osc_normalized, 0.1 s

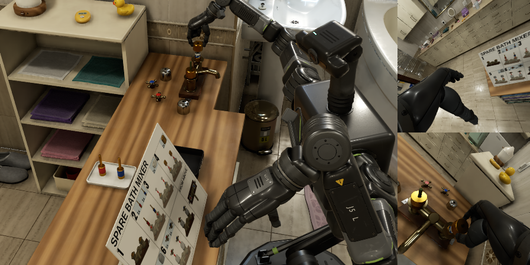R 295 -752 952, 0 0 -100, 98 -19 0, 20, tips 14 21 124, 15 68 125, 7 45 62, -10 42 56, -22 42 51. L 406 392 1215, 0 0 -100, -100 0 0, 96, tips 15 12 123, 21 -106 124, 4 -106 125, -13 -107 122, -28 -104 102. Base. Camera 579 870 1838, -14 -76 -64, -99 16 2

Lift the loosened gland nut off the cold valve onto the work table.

[0.001, -0.001, 0.098, -0.003, 0.001, -0.007, 0.89, 0.000, 0.000, 0.000, 0.000, 0.000, 0.000, 0.000, 0.000, 0.000, 0.000, 0.000, 0.000, 0.000, 0.000, 0.000, 0.000, 0.000, 0.000, 0.000, 0.000, 0.000, -1.00, 0.000, 0.000, 0.000, 0.000, 0.000, 0.000, 0.000, 0.000, 0.000, 0.000, 0.000, 0.000, 0.000, 0.000, 0.000, 0.000, 0.000, 0.000]
